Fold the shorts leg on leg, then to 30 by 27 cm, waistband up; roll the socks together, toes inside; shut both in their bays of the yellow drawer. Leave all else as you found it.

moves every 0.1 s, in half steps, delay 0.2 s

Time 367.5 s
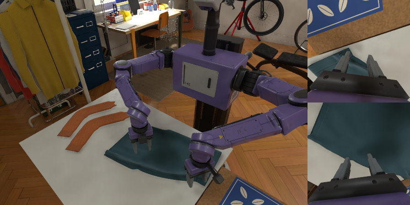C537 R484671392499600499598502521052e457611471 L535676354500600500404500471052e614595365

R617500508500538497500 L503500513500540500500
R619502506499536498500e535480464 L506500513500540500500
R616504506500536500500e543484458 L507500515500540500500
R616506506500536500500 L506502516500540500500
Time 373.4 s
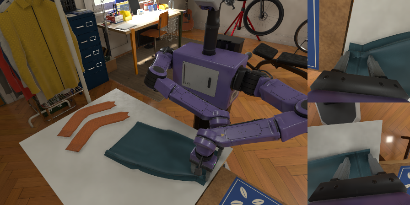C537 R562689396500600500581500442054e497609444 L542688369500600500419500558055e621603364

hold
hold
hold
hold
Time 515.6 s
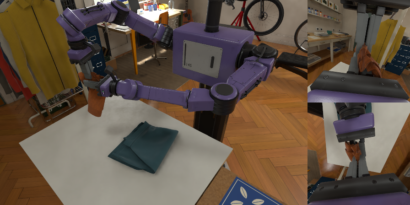C537 R430594425502600506465506406008e455549501 L423600427406500535535500594010e556599385

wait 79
R500500500500500500500
hold
hold
R502500502
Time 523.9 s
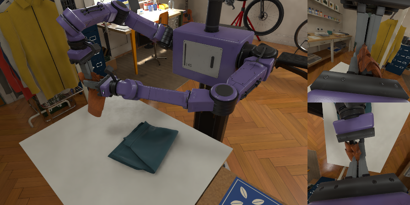C537 R430594425502600505465506406008e455550501 L423600427406500535535500594010e556600385

R502500502502500500516
hold
hold
hold
R502500500500500500521
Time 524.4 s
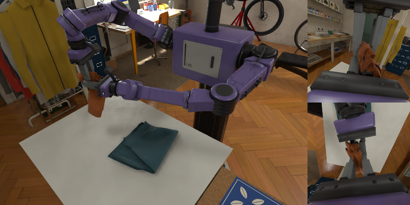C537 R430594425502600505465506406024e455549501 L423600426406500534534500594009e556599385

R502496504
R503490512502500498500
R501476514
R499464512500500500500
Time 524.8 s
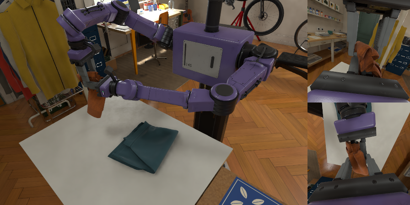C537 R430594425502600506465506406045e455549501 L423600426406500534534500594009e556599385

R494450506498500502500
R488442501496500502525
R482438501496500502500
R474442500494500502500e509492489
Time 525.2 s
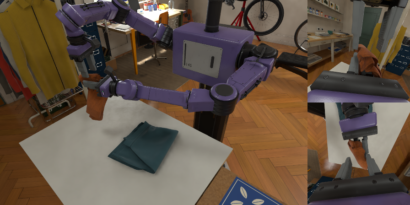C537 R430588427502600506465506406045e457547502 L423600426406500534534500594009e556599385

R468446504e507496488
R462452505494500504500e503500488
R461460507
R466470506
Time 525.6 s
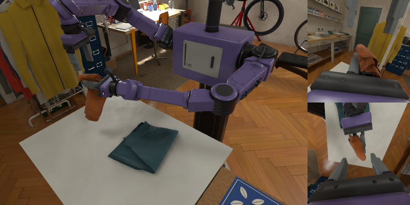C537 R426579427501600503465503406070e458545500 L423600426406500534534500594009e556599385

R476480504
L502498500
hold
hold
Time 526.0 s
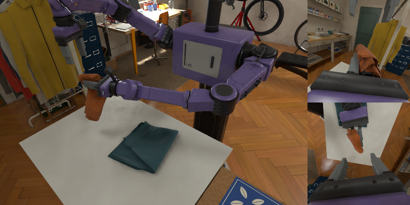C537 R421575428500600501465501406070e459545498 L423600426406500534534500594009e556599385

hold
hold
hold
hold
hold
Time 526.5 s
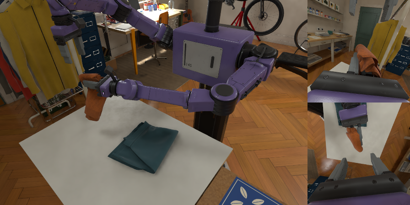C537 R420574428500600501465501406070e459545498 L423600426406500534534500594009e556599385

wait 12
L500500500506500498500
L502498500518502493500
L502498500539502489500
L504496500559504482500
L506496498582506475500
L506492496600506469500e504490494
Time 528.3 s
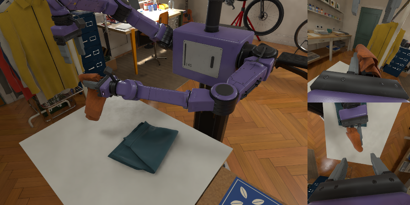C537 R420574428500600501465501406070e459545498 L423600426406499535535487593009e556599385

L507490492619508462500e502488494
L507488488633508459500e502492494
L505486482647508456500e507486492
L504484474655508452500e507490492
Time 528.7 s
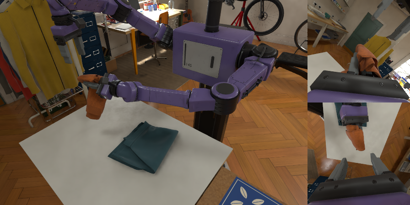C537 R420574428500600501465501406070e459545498 L424599426407496537532443576009e556598384

L502484466661510453500e507486492
L503482460661510455500e505488492
L501484456659508458500e507486492
L501486452653508462500e507488492
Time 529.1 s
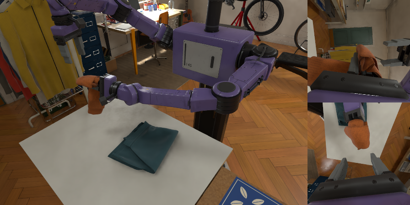C537 R420574428500600501465501406070e459545498 L425597422407489535510401496009e558595383

L499488450642506467500e502488494
L499490450628506474500e504488494
L499492454612504479500e506490494
L499496460593504484500e500492498
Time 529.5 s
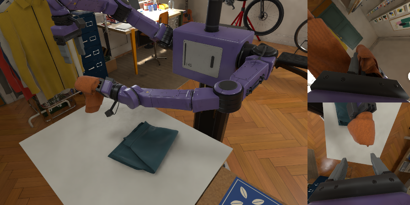C537 R420574428500600501465501406070e459545498 L425595414405482527491435424009e558593381

L500498470571504489500e502494498
L499498480547502493500
L501498488526500496500
hold
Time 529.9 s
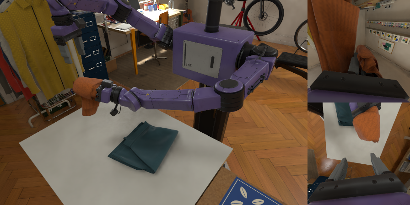C537 R420574428500600501465501406070e459545498 L425594409404480520485477404009e559592381

hold
hold
hold
hold
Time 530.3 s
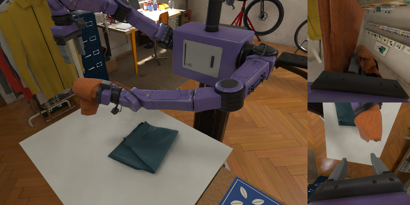C537 R420574428500600501465501406070e458545498 L425594407404479517485488402009e559592381

hold
hold
hold
hold
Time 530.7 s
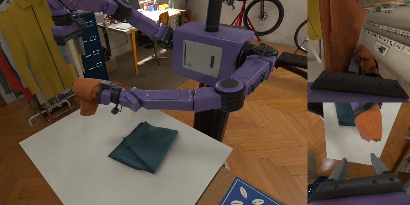C537 R420574428500600501465501406070e458545498 L425594407404479517485488402009e559592381

hold
hold
hold
hold
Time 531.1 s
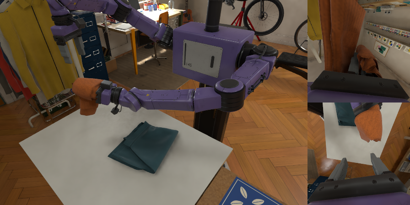C537 R420574428500600501465501406070e458545498 L425594407404479517485488402009e559592381

hold
hold
hold
hold
